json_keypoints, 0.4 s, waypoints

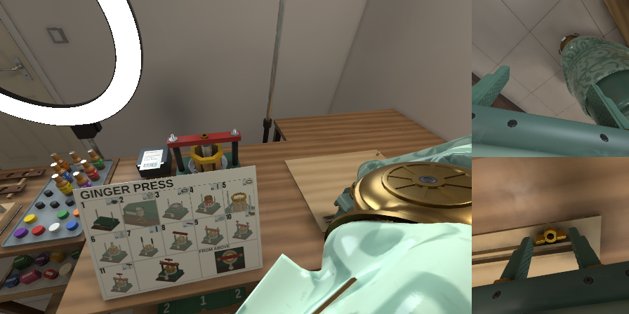R 94 -545 858, 0 0 -100, 53 85 0, 52. L 154 336 782, -1 0 -100, 0 -100 0, 110. Base. Head -45 41. Camera 111 -60 1424, 53 -53 -66, -71 -71 0
{"right": {"points": [94.5, -544.6, 978.3, 75.4, -575.1, 858.3, 113.6, -514.2, 858.2]}, "left": {"points": [154.5, 336.8, 901.5, 153.9, 271.3, 781.8, 153.7, 401.3, 781.2]}, "base": [0.0, 0.0, 0.000], "head": [-0.787, 0.724]}

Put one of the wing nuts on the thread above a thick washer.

{"right": {"points": [95.0, -544.6, 963.6, 76.0, -575.5, 843.7, 113.8, -514.3, 843.6]}, "left": {"points": [154.7, 336.9, 901.4, 154.0, 271.3, 781.7, 153.9, 401.3, 781.1]}, "base": [0.1, 0.0, 0.000]}
